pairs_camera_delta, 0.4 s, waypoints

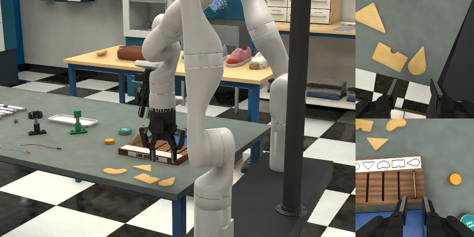R -110 -26 2051, -23 97 -13, -84 -13 53, 24. L -42 105 1710, 1 96 29, 97 6 -23, 51. Camera 672, -1 -96 -28

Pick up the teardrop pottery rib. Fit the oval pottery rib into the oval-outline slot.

R: position x=-16 y=+61 z=-10 rotation rx=-1.9 ry=-4.3 rz=+1.0 | L: position x=+6 y=+63 z=+13 rotation rx=-0.5 ry=-9.5 rz=-2.8
